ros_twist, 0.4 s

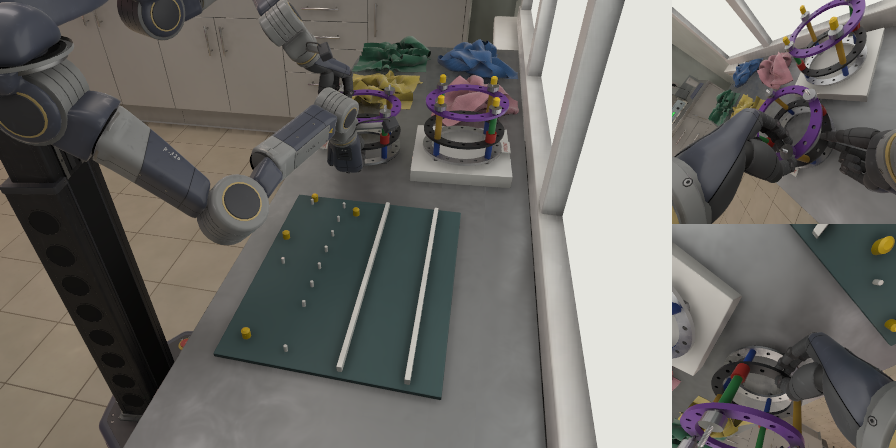R 496 211 52, 12 94 -31, -4 -31 -95, 0, tips 15 39 123, 23 54 125, 6 53 126, -10 43 56, -22 42 51. L 443 245 139, -1 0 -100, -74 -68 1, 19, tips 16 -28 124, 24 -62 126, 6 -63 126, -10 -40 63, -21 -39 57. Base. Camera 548 -823 641, -9 78 -62, 100 8 -4

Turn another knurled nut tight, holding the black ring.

right_twist: {linear: {x: -0.001, y: 0.001, z: 0.000}, angular: {x: 0.00, y: 0.00, z: 0.00}}
right_gripper: {position: 0.000}
right_thumb: {thumb_x: 0.000, thumb_y: 0.000, thumb_z: 0.000}
right_index: {index_x: 0.000, index_y: 0.000, index_z: 0.000}
right_middle: {middle_x: 0.000, middle_y: 0.000, middle_z: 0.000}
right_ring: {ring_x: 0.000, ring_y: 0.000, ring_z: 0.000}
right_little: {little_x: 0.000, little_y: 0.000, little_z: 0.000}
left_twist: {linear: {x: -0.001, y: 0.001, z: 0.000}, angular: {x: 0.00, y: 0.00, z: -1.85}}
left_gripper: {position: 0.004}
left_thumb: {thumb_x: -0.003, thumb_y: -0.003, thumb_z: 0.001}
left_index: {index_x: 0.001, index_y: 0.002, index_z: 0.000}
left_middle: {middle_x: 0.000, middle_y: 0.000, middle_z: 0.000}
left_ring: {ring_x: 0.000, ring_y: -0.002, ring_z: -0.006}
left_little: {little_x: -0.001, little_y: -0.004, little_z: -0.005}
cmd_vel: {linear: {x: 0.000, y: 0.000}, angular: {z: 0.000}}
